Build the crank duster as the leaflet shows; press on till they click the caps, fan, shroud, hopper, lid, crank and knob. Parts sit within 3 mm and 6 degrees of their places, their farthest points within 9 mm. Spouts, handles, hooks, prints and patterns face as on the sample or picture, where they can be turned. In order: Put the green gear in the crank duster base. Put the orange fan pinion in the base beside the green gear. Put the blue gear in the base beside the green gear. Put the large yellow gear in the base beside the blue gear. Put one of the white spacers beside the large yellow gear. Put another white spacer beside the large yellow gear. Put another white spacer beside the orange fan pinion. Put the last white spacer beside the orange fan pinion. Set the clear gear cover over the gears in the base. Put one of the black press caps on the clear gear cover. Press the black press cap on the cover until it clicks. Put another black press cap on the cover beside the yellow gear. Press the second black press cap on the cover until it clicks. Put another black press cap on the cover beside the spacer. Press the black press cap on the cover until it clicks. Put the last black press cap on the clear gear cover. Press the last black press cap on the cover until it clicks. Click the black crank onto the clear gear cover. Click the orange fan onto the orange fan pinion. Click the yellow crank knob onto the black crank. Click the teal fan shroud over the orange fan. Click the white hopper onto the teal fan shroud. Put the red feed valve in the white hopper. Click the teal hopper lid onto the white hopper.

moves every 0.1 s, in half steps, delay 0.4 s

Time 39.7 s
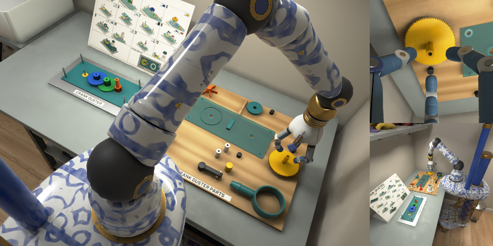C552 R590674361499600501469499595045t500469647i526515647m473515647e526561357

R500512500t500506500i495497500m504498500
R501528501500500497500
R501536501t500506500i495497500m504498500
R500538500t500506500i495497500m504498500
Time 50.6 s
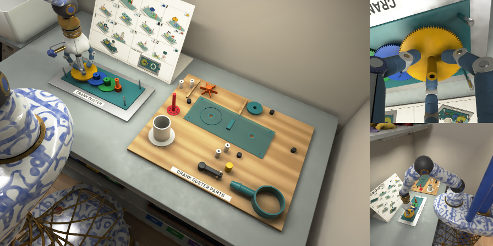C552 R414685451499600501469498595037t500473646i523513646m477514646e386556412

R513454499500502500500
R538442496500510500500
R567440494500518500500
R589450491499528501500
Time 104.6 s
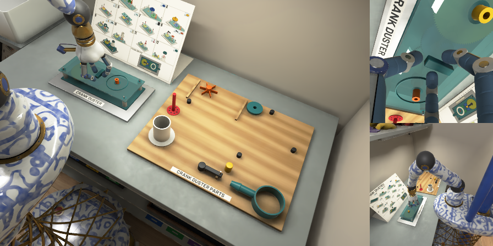C552 R431681439504600507546492589031t500477645i521513646m480513646e390552409

R585470450t500504500e548486486
R592484446e558494496
R594494444497500500500
R595498446
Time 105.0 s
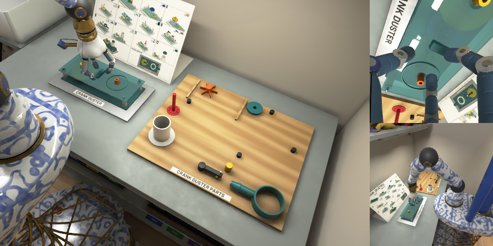C552 R436674436504600507546492589043t500467647i524514647m476514646e391547404

R594498447
R594498444499500501500
R594498444e564520505
R595500446497500500500e564524505
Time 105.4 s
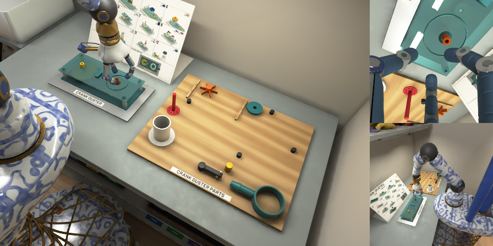C552 R456669425503600506546493589040t500471647i524514647m476514646e403545402

R594500447e566524499
R595498446e568526495
R594498444
R594498444497500500500
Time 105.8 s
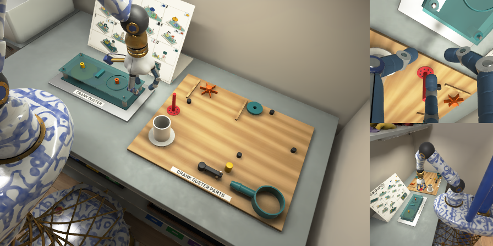C552 R477669413502600505546494589040t500471647i524514647m476514646e419548403

R594498444
R595500446
R592500446499502499500e568544481
R592498446e567548477
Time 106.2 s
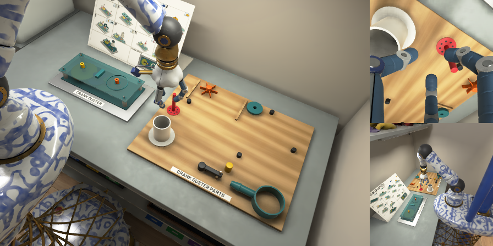C552 R498669401502600504545495589040t500471647i524514647m476514646e434554402

R595500446499500499500e568548467
R594504444e570552460
R591512447500500500500e570562454
R592522449
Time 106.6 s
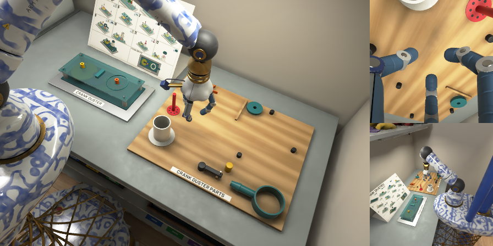C552 R519669389501600502546497589040t500471647i524514647m476514646e450563397

R585540453499500499500
R570556460
R544558476
R521550490
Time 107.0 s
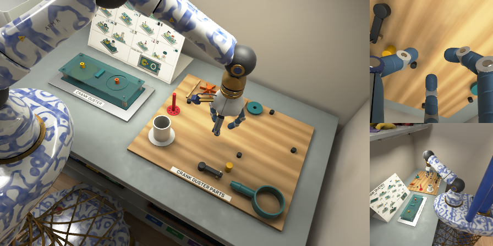C552 R540670377500600501546499589040t500471647i524514647m476514646e466575389

R507528499
R501510501
hold
hold
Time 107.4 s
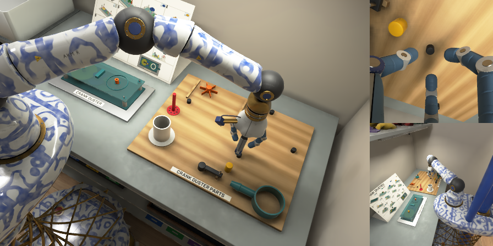C552 R555681368500600501546500589040t500471647i524514647m476514646e478593377

hold
hold
R500510500t500506500i496498500m504498500
R500522500
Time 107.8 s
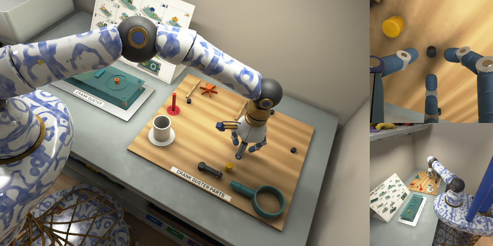C552 R556685368501600501546499589040t500471647i524514647m476514646e479596376

R500528500t500506500i496498500m504498500
R500526500t500506500i496497500m504497500
R500520500t500506500i496497500m504497500
R500512500t500506500i496497500m504497500
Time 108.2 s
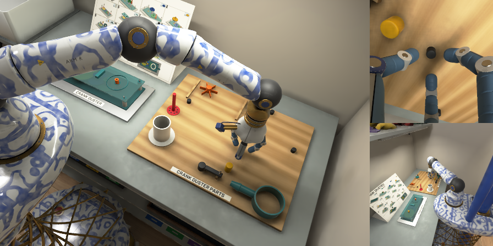C552 R556686368501600501546499589036t500474647i523513647m477513647e479596376

Rt500506500i496498500m504498500
Rt500506500i496498500m504498500
Rt500506500i495498500m504498500
Rt500506500i495498500m504498500
